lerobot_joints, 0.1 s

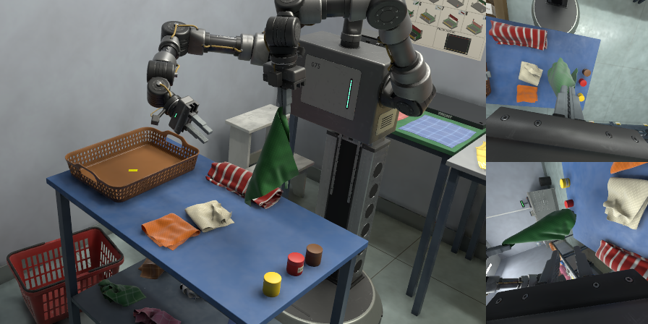R joints 99 49 -109 96 -18 48 -21, 541 -150 244, -13 91 -40, 5 -40 -91, 28. L joints 144 0 -129 82 -73 62 -25, 500 104 401, -9 8 -99, 7 99 8, 2. Torso joints 703. Base. Camera 1591 918 947, -67 -58 -47, -68 73 7
{"right_j1.pos": 98.6, "right_j2.pos": 48.9, "right_j3.pos": -109.0, "right_j4.pos": 96.2, "right_j5.pos": -18.3, "right_j6.pos": 47.7, "right_j7.pos": -20.8, "right_grip.pos": 25, "left_j1.pos": 143.9, "left_j2.pos": -0.2, "left_j3.pos": -128.8, "left_j4.pos": 82.4, "left_j5.pos": -72.6, "left_j6.pos": 62.0, "left_j7.pos": -25.5, "left_grip.pos": 2, "t1.pos": 702.8, "forward.pos": 0.0, "left.pos": 0.0, "turn_left.pos": 0.0}

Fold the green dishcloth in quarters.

{"right_j1.pos": 99.6, "right_j2.pos": 50.0, "right_j3.pos": -110.9, "right_j4.pos": 98.7, "right_j5.pos": -14.9, "right_j6.pos": 45.0, "right_j7.pos": -35.3, "right_grip.pos": 25, "left_j1.pos": 142.8, "left_j2.pos": 2.7, "left_j3.pos": -125.8, "left_j4.pos": 83.0, "left_j5.pos": -72.0, "left_j6.pos": 60.0, "left_j7.pos": -10.9, "left_grip.pos": 0, "t1.pos": 702.6, "forward.pos": 0.0, "left.pos": 0.0, "turn_left.pos": 0.0}
